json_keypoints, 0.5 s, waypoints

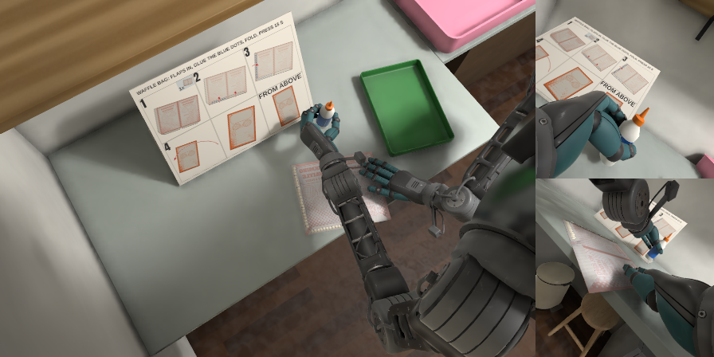R 215 -74 844, 23 0 -97, 97 4 23, 30, tips 55 104 74, 27 144 96, 4 153 102, -18 145 97. L 467 -96 968, 35 -89 -30, -93 -31 -18, 29, tips 15 -20 124, 20 -64 125, 4 -65 125, -12 -64 121. Base. Camera 195 457 2070, 23 -27 -94, -76 -65 0
{"right": {"points": [187.0, -73.4, 960.5, 190.5, -74.5, 838.0, 238.8, -72.7, 849.4], "thumb": [55.3, 103.9, 74.3], "index": [26.7, 143.9, 96.4], "middle": [4.4, 153.4, 101.8], "ring": [-17.6, 144.7, 97.5]}, "left": {"points": [424.8, 10.3, 1004.2, 444.3, -103.6, 963.9, 490.1, -88.3, 972.5], "thumb": [14.6, -20.2, 124.3], "index": [20.5, -63.9, 125.2], "middle": [4.1, -64.6, 125.2], "ring": [-12.3, -63.7, 120.7]}, "base": [0.0, 0.0, 0.000]}

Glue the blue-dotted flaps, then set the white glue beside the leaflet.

{"right": {"points": [186.6, -74.2, 955.8, 192.6, -75.1, 834.7, 227.0, -73.7, 841.4], "thumb": [55.4, 103.9, 74.3], "index": [26.5, 143.8, 95.9], "middle": [5.3, 136.4, 117.4], "ring": [-17.7, 145.4, 96.8]}, "left": {"points": [421.8, 4.9, 973.6, 449.7, -107.6, 938.2, 481.4, -95.4, 940.8], "thumb": [15.0, -32.1, 122.3], "index": [21.0, -58.8, 123.6], "middle": [4.2, -61.6, 124.2], "ring": [-12.1, -62.0, 120.1]}}
